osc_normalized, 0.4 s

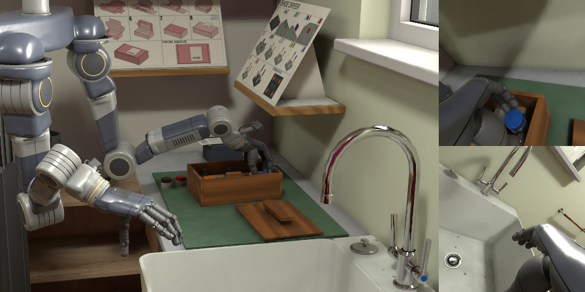R 384 -327 991, 34 -1 -94, 94 1 34, 96, tips 15 -12 123, 21 106 124, 4 106 125, -13 107 122, -28 104 102. L 538 394 915, 29 0 -96, -39 -91 -12, 38, tips 15 -20 124, 24 -74 126, 6 -73 125, -10 -40 60, -22 -41 54. Base. Camera 721 -1601 1557, -15 95 -27, 99 16 1

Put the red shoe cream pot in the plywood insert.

[0.000, 0.000, 0.000, 0.000, 0.000, 0.000, -1.00, 0.000, 0.000, 0.000, 0.000, 0.000, 0.000, 0.000, 0.000, 0.000, 0.000, 0.000, 0.000, 0.000, 0.000, 0.000, -0.367, 0.071, 0.169, -0.010, 0.111, 0.103, 0.07, 0.001, 0.008, 0.000, 0.000, 0.000, 0.000, 0.000, -0.011, 0.000, 0.000, 0.001, 0.007, 0.006, 0.010, 0.022, 0.000, 0.000, 0.000]
